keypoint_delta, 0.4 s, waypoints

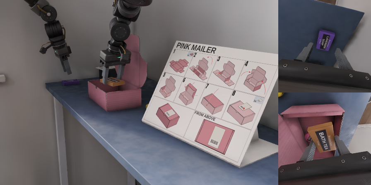R -108 301 1323, -18 95 25, -81 0 -59, 55. L -357 336 1692, 22 97 10, -41 0 91, 65. Base. Camera 406, 0 26 97, 100 1 0

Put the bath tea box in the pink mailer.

R501539502498500498505500503 L512536505501500504502500494 B500500500
